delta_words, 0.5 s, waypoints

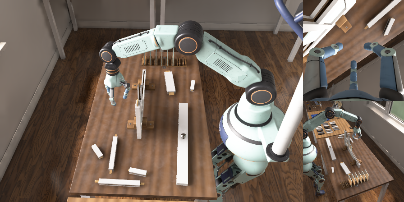R -171 907 883, 3 99 -13, -95 -1 -31, 60, tips 0 -38 146, 33 19 146, -32 19 146. Base. Camera 1097, 0 72 69, 100 0 0

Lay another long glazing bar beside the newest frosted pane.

R left 23 down 91 near 183 tipaway 5 cw 15 close 1t500500500i500500500m500500500
